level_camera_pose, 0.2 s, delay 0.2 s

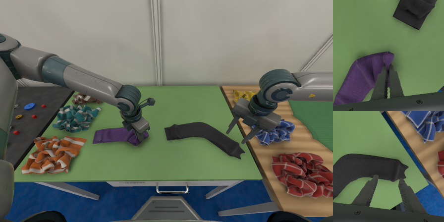R 298 462 272, 0 100 0, 71 0 -70, 56. L -130 529 302, -2 100 2, 73 3 -68, 6. Base. Head 0 48. Camera 1369, 0 75 67, 100 0 0
R575615318500600500571500430056 L468632326498600502573503432006 B500500500 E500500

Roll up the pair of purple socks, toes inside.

R574615318500600500571500430056 L462626330520597487579476443006
